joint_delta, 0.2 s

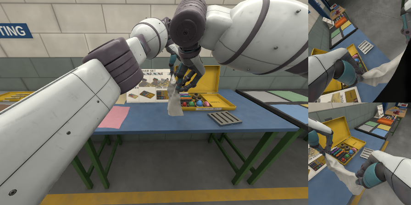R joints 139 41 -78 116 76 -114 150, 707 -118 1139, 34 31 -89, 31 -93 -20, 0, tips 18 52 153, 30 64 155, 6 61 153. L joints 137 -9 -65 16 96 -96 -60, 918 -123 1140, 1 18 -98, 1 98 18, 0, tips 20 -53 153, 34 -61 155, 7 -62 155. Torso joints 324. Base. Camera 257 0 1301, 88 0 -48, 0 -100 0

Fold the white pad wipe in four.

R500500501499502500499501t506528488i499478490m501494497 L500500500501500501500500t504473489i494518492m500510495 B500500500
